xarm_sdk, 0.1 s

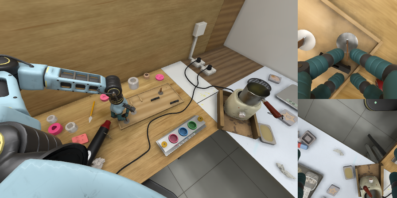R 271 -411 470, 0 0 -100, 0 100 0, 112, tips 19 -66 131, 19 66 131, -19 66 131, -19 -66 131. L 364 310 56, -1 0 -100, -100 4 0, 6, tips 18 10 132, 19 -12 131, -19 -12 131, -19 11 131. Base. Head 26 51. Camera 120 33 626, 56 27 -78, 44 -90 0
right.set_servo_cartesian([271.0, -410.6, 470.3, 180.0, -0.1, 179.9])
right.set_gripper_position(850)
right.move_thumb(18.6, -65.9, 131.2)
right.move_index(18.6, 65.7, 131.2)
right.move_middle(-18.6, 65.7, 131.2)
right.move_ring(-18.6, -65.7, 131.2)
left.set_servo_cartesian([364.5, 309.7, 55.6, 179.7, -0.1, -92.4])
left.set_gripper_position(45)
left.move_thumb(18.3, 10.2, 131.5)
left.move_index(18.6, -11.8, 131.1)
left.move_middle(-18.6, -11.7, 131.5)
left.move_ring(-18.6, 11.5, 131.3)
base.move(0.0, 0.0, 0.0)
head.move(25.8, 51.5)

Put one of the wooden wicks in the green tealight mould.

right.set_servo_cartesian([271.2, -410.3, 470.4, 179.9, -0.1, 179.9])
left.set_servo_cartesian([364.3, 310.6, 55.7, 179.7, -0.1, -92.4])
left.set_gripper_position(0)
left.move_thumb(18.3, 4.2, 131.5)
left.move_index(18.6, -6.8, 131.1)
left.move_middle(-18.6, -5.7, 131.5)
left.move_ring(-18.6, 6.5, 131.2)
base.move(0.1, 0.0, 0.0)
